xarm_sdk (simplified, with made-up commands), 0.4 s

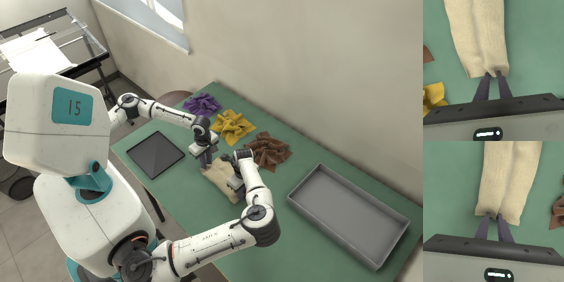R 501 -154 15, 0 0 -100, 100 1 0, 21. L 499 68 14, 0 0 -100, -100 0 0, 21. Base. Camera 82 -532 1025, 40 52 -76, 74 -67 -7
right.set_servo_cartesian([500.9, -154.0, 14.7, 179.9, -0.2, 90.6])
right.set_gripper_position(140)
left.set_servo_cartesian([498.9, 67.8, 14.4, 179.9, 0.1, -89.7])
left.set_gripper_position(141)
base.move(0.0, 0.0, 0.0)

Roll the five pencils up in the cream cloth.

right.set_servo_cartesian([500.3, -153.6, 12.7, 180.0, -0.2, 90.5])
right.set_gripper_position(114)
left.set_servo_cartesian([498.9, 67.7, 12.4, 180.3, 0.4, -89.7])
left.set_gripper_position(114)
base.move(-0.1, 0.0, 0.0)
